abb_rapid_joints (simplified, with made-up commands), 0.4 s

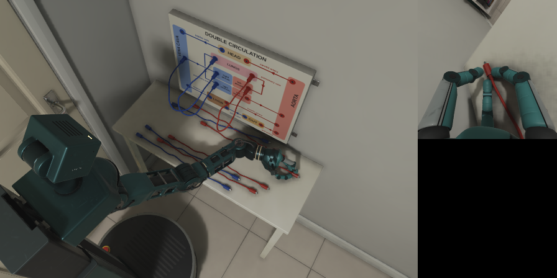R joints 15 41 46 -98 -54 -83, 659 -342 19, 30 -76 -57, -21 54 -82, 19, tips 0 -18 153, 15 9 152, -15 9 152. Torso joints 461. Base. Camera 30 -455 1262, 37 33 -87, 64 -76 -2
MoveAbsJ [14.7,41.3,45.9,-98.1,-54.2,-82.8], v10, fine, tool0;
g_MoveTo 18.8;
Set_thumb [0.0,-18.0,152.7];
Set_index [15.1,8.7,152.1];
Set_middle [-15.3,8.9,152.1];
Set_torso [460.5];
Set_base [0.0,0.0,0.0];

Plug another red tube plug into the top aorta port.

MoveAbsJ [14.8,41.9,43.1,-99.3,-54.3,-80.4], v30, fine, tool0;
g_MoveTo 7.4;
Set_thumb [0.0,-11.3,150.7];
Set_index [9.2,5.0,149.8];
Set_middle [-9.4,5.2,149.8];
Set_base [0.1,0.0,0.0];
